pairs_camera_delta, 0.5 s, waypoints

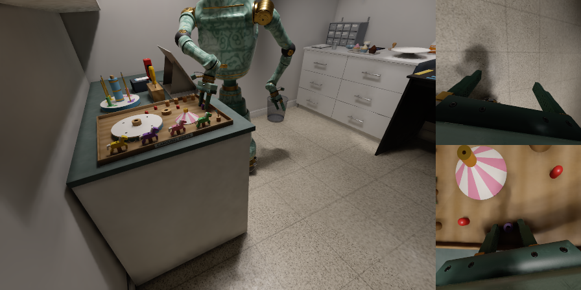R -78 -209 1056, -22 91 34, -65 -40 65, 40. L 519 -301 1647, 46 84 29, 14 26 -96, 110. Base. Camera 1233, -6 -83 -55

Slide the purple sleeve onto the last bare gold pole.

R: position x=+1 y=+0 z=+1 rotation rx=-0.1 ry=+0.2 rz=-0.5 grip=-5 | L: position x=+0 y=+0 z=+0 rotation rx=-0.1 ry=+0.0 rz=+0.1 | base forward=+0 left=+0 turn_left=+0.0
